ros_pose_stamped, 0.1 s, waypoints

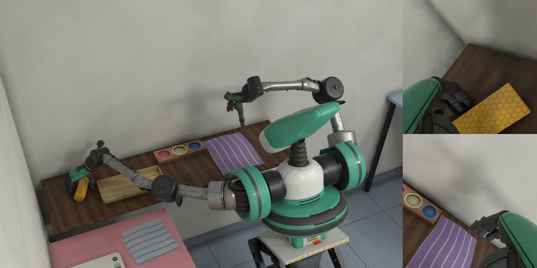R 422 85 322, 0 0 -100, 100 0 0, 96, tips 15 -12 123, 21 106 124, 4 106 125, -13 107 122, -28 104 102. L 592 721 18, 1 0 -100, -40 -92 0, 67, tips 15 -6 125, 21 -88 126, 4 -88 125, -13 -89 122, -28 -91 109. Base. Camera -933 825 1403, 73 -32 -61, -39 -92 0
right_pose: {position: {x: 0.4225, y: 0.0850, z: 0.3221}, orientation: {x: -0.707, y: -0.707, z: 0.000, w: 0.000}}
right_gripper: {position: 0.0960}
right_thumb: {thumb_x: 0.0149, thumb_y: -0.0120, thumb_z: 0.1231}
right_index: {index_x: 0.0211, index_y: 0.1056, index_z: 0.1242}
right_middle: {middle_x: 0.0039, middle_y: 0.1063, middle_z: 0.1253}
right_ring: {ring_x: -0.0125, ring_y: 0.1067, ring_z: 0.1216}
right_little: {little_x: -0.0282, little_y: 0.1043, little_z: 0.1022}
left_pose: {position: {x: 0.5925, y: 0.7212, z: 0.0180}, orientation: {x: -0.979, y: 0.204, z: -0.004, w: 0.001}}
left_gripper: {position: 0.0673}
left_thumb: {thumb_x: 0.0152, thumb_y: -0.0056, thumb_z: 0.1247}
left_index: {index_x: 0.0208, index_y: -0.0877, index_z: 0.1257}
left_middle: {middle_x: 0.0040, middle_y: -0.0881, middle_z: 0.1252}
left_ring: {ring_x: -0.0125, ring_y: -0.0890, ring_z: 0.1217}
left_little: {little_x: -0.0277, little_y: -0.0907, little_z: 0.1087}
base: {forward: 0.0000, left: 0.0000, turn_left: 0.000}

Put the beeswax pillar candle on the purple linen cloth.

right_pose: {position: {x: 0.4223, y: 0.0852, z: 0.3219}, orientation: {x: -0.707, y: -0.707, z: 0.000, w: 0.000}}
left_pose: {position: {x: 0.5926, y: 0.7208, z: 0.0184}, orientation: {x: -0.979, y: 0.204, z: -0.003, w: 0.001}}
left_gripper: {position: 0.0659}
left_thumb: {thumb_x: 0.0152, thumb_y: -0.0066, thumb_z: 0.1247}
left_index: {index_x: 0.0208, index_y: -0.0867, index_z: 0.1257}
left_middle: {middle_x: 0.0040, middle_y: -0.0851, middle_z: 0.1252}
left_ring: {ring_x: -0.0125, ring_y: -0.0870, ring_z: 0.1217}
left_little: {little_x: -0.0277, little_y: -0.0877, little_z: 0.1097}
base: {forward: -0.0003, left: -0.0008, turn_left: 0.001}
